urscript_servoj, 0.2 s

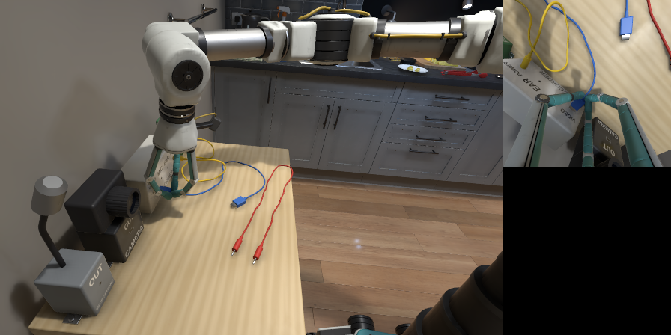R joints 84 21 -84 63 -108 85 116, 695 -78 52, 17 -8 -98, -26 96 -13, 3, tips 0 -12 200, -1 1 198, -7 7 199. Torso joints 363. Camera 481 338 445, 9 -81 -58, -99 -15 6
servoj([1.4728, 0.3715, -1.4668, 1.1045, -1.8900, 1.4921, 2.0274])
rq_move(250)
set_thumb([0.000, -0.012, 0.200])
set_index([-0.001, 0.001, 0.198])
set_middle([-0.007, 0.007, 0.199])
set_torso([0.363])

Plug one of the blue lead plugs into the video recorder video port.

servoj([1.4696, 0.3646, -1.4671, 1.0901, -1.8921, 1.4860, 2.0208])
rq_move(255)
set_thumb([0.000, -0.004, 0.197])
set_index([-0.007, -0.004, 0.196])
set_middle([-0.001, 0.001, 0.196])
